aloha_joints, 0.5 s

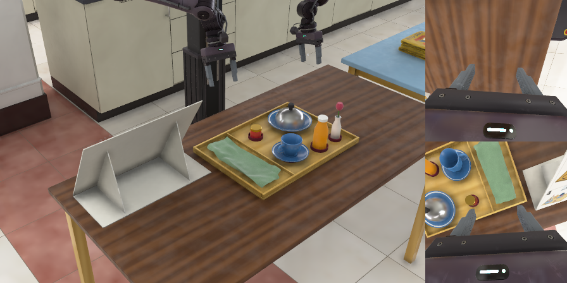R joints 7 79 -38 134 -57 -49 138, 352 -290 249, 39 -10 -91, -26 -97 0, 80. L joints 14 70 -62 124 -41 -48 19, 304 236 152, 24 -2 -97, -97 7 -24, 80. Torso joints 925. Base. Camera 1553 -1331 1062, -64 53 -56, 64 77 -1
[0.247, 1.217, -1.080, 2.162, -0.721, -0.832, 0.327, 0.72, 0.127, 1.375, -0.670, 2.343, -0.989, -0.853, 2.410, 0.72, 0.925, 0.000, 0.000, 0.000]

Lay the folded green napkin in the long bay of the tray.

done
